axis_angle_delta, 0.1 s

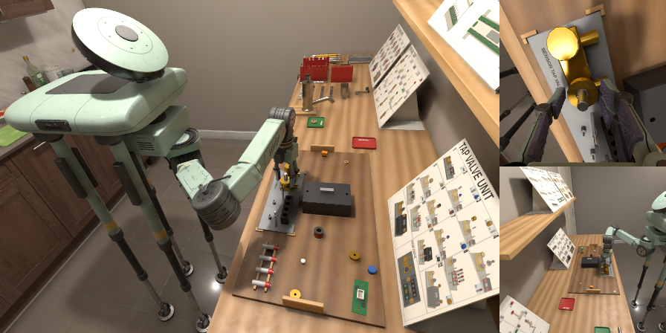R 565 77 67, 0 0 -100, 95 -31 0, 51. Base. Camera 723 -694 727, -28 75 -60, 96 26 -12

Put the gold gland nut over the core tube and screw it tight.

position: 0.0 0.0 0.0; rotation: 0.00 0.00 1.00 30.5
base: 0.0 0.0 0.0
